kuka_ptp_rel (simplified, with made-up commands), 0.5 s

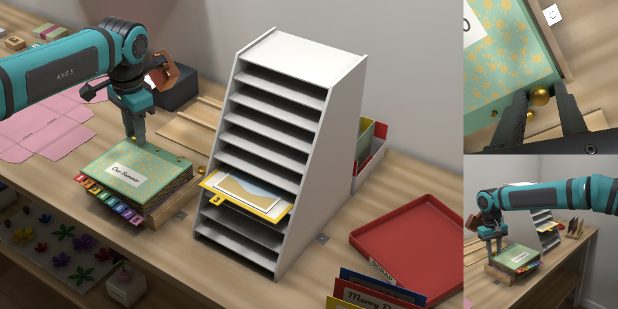R joints 2 19 83 0 78 22, 844 -24 96, 0 0 -100, 40 91 0, 31. Base. Camera -3 -709 884, 69 37 -62, 46 -89 -2

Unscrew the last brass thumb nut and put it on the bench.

PTP_REL {A1 0.00, A2 -0.13, A3 0.08, A4 -0.06, A5 -0.01, A6 -47.07}
GRIP(0.0)
